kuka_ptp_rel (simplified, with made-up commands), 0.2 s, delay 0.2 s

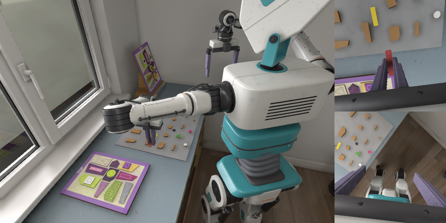R joints 117 6 -85 87 -63 98 -95, 370 40 1151, 0 0 -100, 0 -100 0, 128. L joints 66 105 -92 129 -101 66 -3, 248 442 859, 0 -1 -100, -48 -88 1, 14. Torso joints 389. Base. Camera -491 485 1590, 80 -14 -59, -21 -98 -4

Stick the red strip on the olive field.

R: PTP_REL {A1 0.01, A2 -0.07, A3 -0.01, A4 -0.07, A5 0.00, A6 0.01, A7 0.00}
L: PTP_REL {A1 -1.55, A2 5.44, A3 -2.85, A4 -4.22, A5 3.23, A6 -4.93, A7 -10.35}
L: GRIP(10.0)
